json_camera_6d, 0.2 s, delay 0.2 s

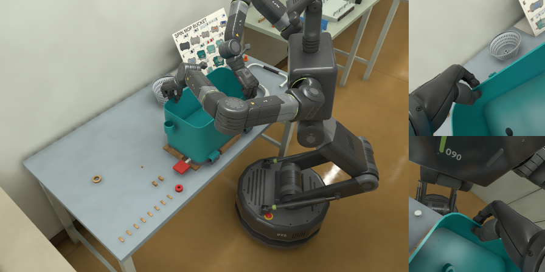R 190 -173 1486, -1 71 71, 75 47 -46, 0, tips 15 38 124, 23 50 125, 6 51 124, -10 43 56, -22 42 51. L -126 -155 1466, -1 71 71, 75 47 -46, 0, tips 13 -39 124, 20 -52 125, 6 -52 125, -10 -43 56, -22 -42 51. Base. Camera 1848, 0 -71 -71
{"right": {"position": [0.190, -0.173, 1.486], "rotation": [0.661, -0.528, 0.533, 0.750, 0.472, -0.464], "gripper": 0.000, "thumb": [0.015, 0.038, 0.124], "index": [0.023, 0.050, 0.125], "middle": [0.006, 0.051, 0.124], "ring": [-0.010, 0.043, 0.056], "little": [-0.022, 0.042, 0.051]}, "left": {"position": [-0.126, -0.155, 1.466], "rotation": [0.658, -0.528, 0.537, 0.753, 0.471, -0.459], "gripper": 0.000, "thumb": [0.013, -0.039, 0.124], "index": [0.020, -0.052, 0.125], "middle": [0.006, -0.052, 0.125], "ring": [-0.010, -0.043, 0.056], "little": [-0.022, -0.042, 0.051]}, "base": [0.000, 0.000, 0.000]}

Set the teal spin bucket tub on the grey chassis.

{"right": {"position": [0.189, -0.174, 1.484], "rotation": [0.658, -0.534, 0.530, 0.753, 0.468, -0.463], "gripper": 0.003, "thumb": [0.015, 0.035, 0.123], "index": [0.022, 0.054, 0.125], "middle": [0.007, 0.054, 0.123], "ring": [-0.010, 0.043, 0.056], "little": [-0.021, 0.041, 0.052]}, "left": {"position": [-0.125, -0.157, 1.465], "rotation": [0.658, -0.533, 0.532, 0.753, 0.468, -0.463], "gripper": 0.003, "thumb": [0.013, -0.037, 0.123], "index": [0.020, -0.055, 0.125], "middle": [0.006, -0.055, 0.124], "ring": [-0.010, -0.043, 0.056], "little": [-0.021, -0.041, 0.051]}, "base": [0.000, 0.000, 0.000]}
